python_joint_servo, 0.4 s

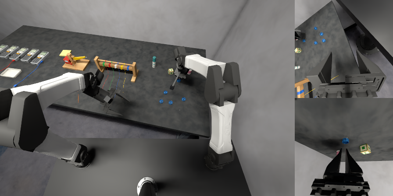R joints 14 43 75 37 115 44, 572 -219 60, 47 -31 -82, 58 82 2, 12. L joints 9 3 121 55 49 67, 291 119 160, -9 -65 -76, -85 44 -28, 75. Camera 22 1 691, 52 1 -85, 1 -100 0
right.servo_j([0.241, 0.747, 1.310, 0.651, 2.002, 0.765])
right.gripper.move(0.012)
left.servo_j([0.159, 0.051, 2.114, 0.956, 0.857, 1.167])
left.gripper.move(0.075)

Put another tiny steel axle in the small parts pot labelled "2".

right.servo_j([0.266, 0.714, 1.296, 0.889, 1.904, 1.005])
